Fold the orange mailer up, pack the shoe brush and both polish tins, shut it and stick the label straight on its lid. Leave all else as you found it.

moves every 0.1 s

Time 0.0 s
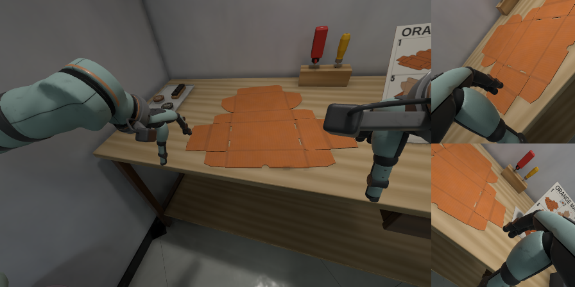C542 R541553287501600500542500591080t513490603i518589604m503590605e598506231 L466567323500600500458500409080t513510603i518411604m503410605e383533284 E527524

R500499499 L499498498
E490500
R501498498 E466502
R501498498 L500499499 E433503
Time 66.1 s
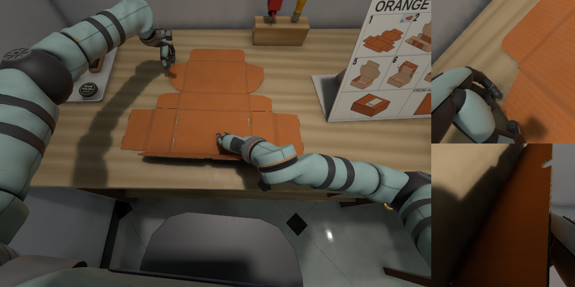C566 R510622306516578560404498527062t511488602i513590603m505536563e597596261 L456622379509594467485468406025t515487590i513435591m505463563e422558305 E505552

L501508496
Rt514517504 L501502495
L502501494
Rt514518504 L503501493500500500500
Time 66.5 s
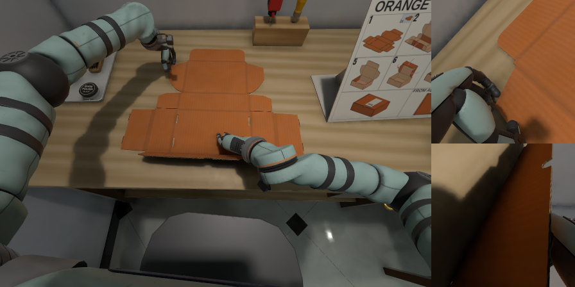C566 R510622306516578560404498528062t511488603i513589603m505536563e598596261 L457623378509594468486469406027t515487590i513432591m505463563e420559304 E505552

L504501492i500501500
R502508501499501500500 L504501493i500503500
Li501506500
Li501508500
Rt514518504 Li501510500
Li501511500
Li502512500
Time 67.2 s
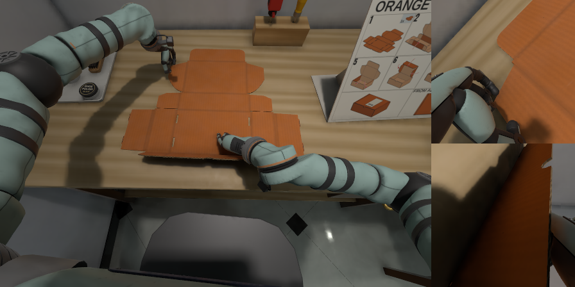C566 R511622305516578560404498528062t511489603i513589603m505536563e598596261 L457623376509594468487470406028t515487590i512429591m505463563e418558303 E505552

Li502513500
Rt514519504i504485504 Li502514499
L504500495i502514499
L504498495i502515498
Ri503485504 L504496495i502516498
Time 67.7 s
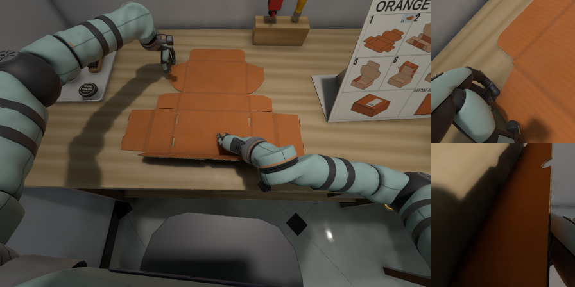C566 R511621305516578560404498528061t511489603i513589604m505536563e598596261 L457622376509594468487470406028t515487590i512429593m505463563e418558303 E505552

L504493496i503517497
L505486495i503518496
L505478493499502499500i503518495
L505474490497503498500i503518494
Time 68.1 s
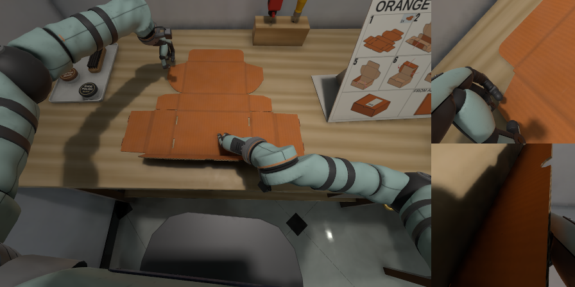C566 R511621305516578560404498528060t510490603i513588604m505536563e598596261 L458615375510594467485469406021t515487590i515444589m505463563e415555303 E505552

L502472492496502498500i500500499e496484501
L502474492495501498500i498490503
L502476491493501498500i498489503
L501476488493501498500
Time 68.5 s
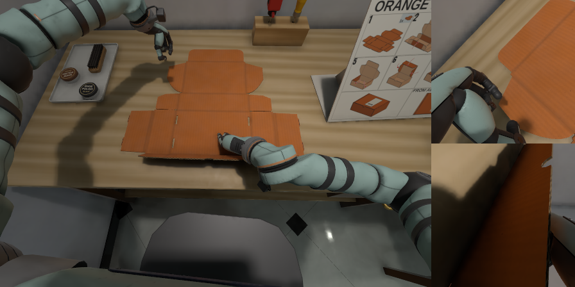C566 R510622305516578560404498528059t510490603i513588604m505536563e597596261 L458604370512591460483462409025t515487590i513436591m505463563e413549303 E505552

L501477487493501499500
L501478486493501499500
L502479486494501498500
L502487490
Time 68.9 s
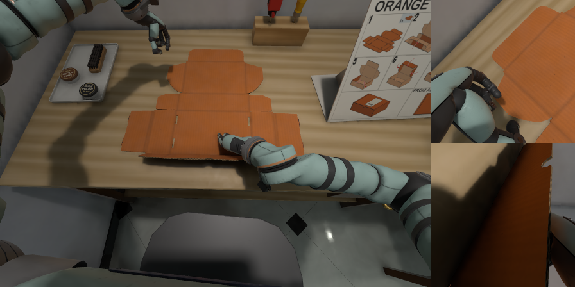C566 R510622305516578560404498528059t510490603i513588604m505536563e597596261 L459595364513587453481455413025t515487590i513435591m505463563e410544302 E505552

Rt514517503 L501495496498500499500
L500499500
Rt514516503
L500501502
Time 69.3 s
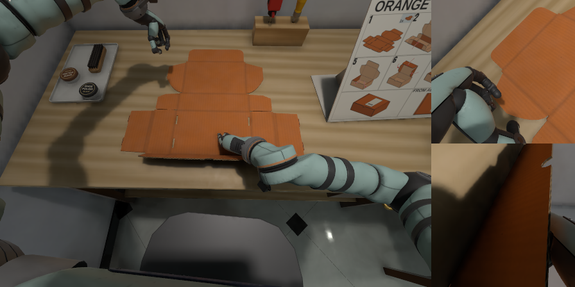C566 R511622305516578560404498528060t510490603i513588604m505536563e597596261 L459595364514586452481454413025t515487590i513435591m505463563e409543302 E505552

Rt514515503 L497510514503500501500
L494520528507499503500
Rt514514503 L494529531509497504500
Rt514513503 L494534527510497504500
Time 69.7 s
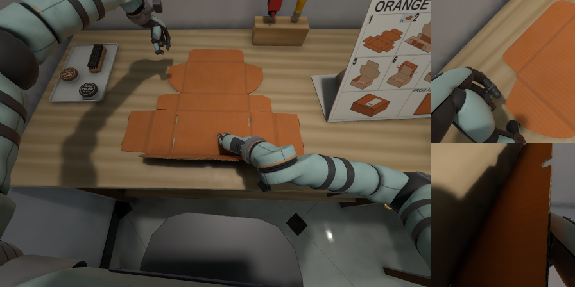C566 R510622305516578560404498528060t510490603i513588604m505536563e597596261 L456604375512591460484462409025t515487590i513435591m505463563e415548304 E505552

L496539517509498503500
Rt514512503 L498542508507499502500
L499536503504499502500
L500526500
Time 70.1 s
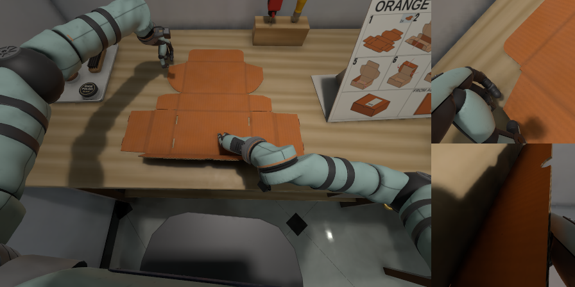C566 R510622305516578560404498528060t510489603i513587604m505536563e598596261 L455620378509594467487468406025t515487590i513435591m505463563e419557304 E505552

L501515498
L502507496
L502502494
L502500493
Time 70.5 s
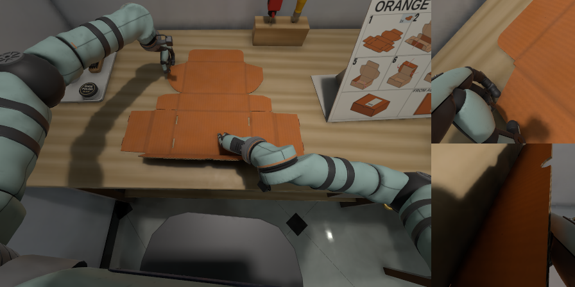C566 R510622305516578560404498528060t510489603i513587604m505536563e598596261 L456623377509594468487469406026t515487590i513433591m505463563e418559304 E505552

L502501493
L503501493
Rt514512503i504487503 L503502494i501505500
Li501508500
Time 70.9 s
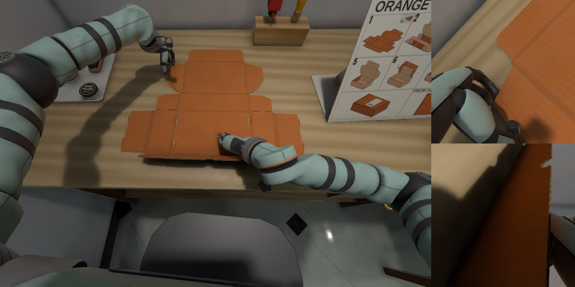C566 R511622305515578560404498528060t510489603i513587604m505536563e598596261 L456623375510594469488470405029t515487590i512428591m505463563e416558303 E505552

L503502496i501509500
Li501511500e503499501
Li502512500
Li502513500
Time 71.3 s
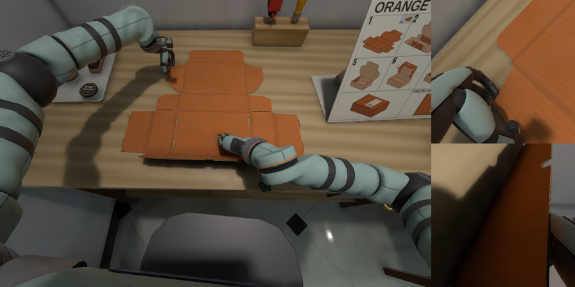C566 R510622305515578561404497527060t510489603i513587604m505536563e598596261 L456623375510595469488470405028t515487590i512429592m505463563e416557303 E505552

Li502514499
Li502515499
L504503495i502516498
L504502494i502517498
Li503517497
Li503518497
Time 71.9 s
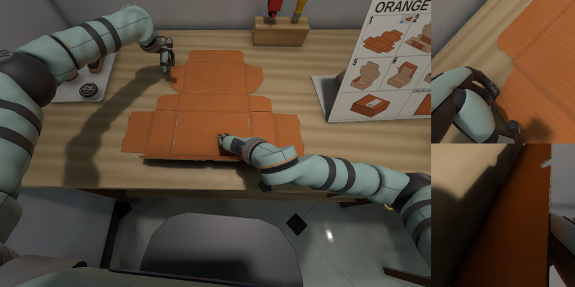C566 R511622305515578561404497527060t510489603i513587605m505536563e598596261 L456623375510595469488470405028t515487590i512429592m505463563e416557303 E505552

Li503519496
Li503520496
Li503520495
Li503520495
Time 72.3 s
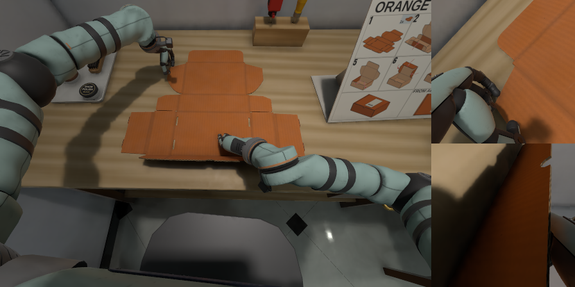C566 R511622305515578561404497527060t511488603i513586605m505536563e598596260 L456623375510595469488470405027t515487590i513431592m505463563e416557303 E505552

Li504520494
L505502495i504520494
Rt513513503 L505502496i504520493
hold
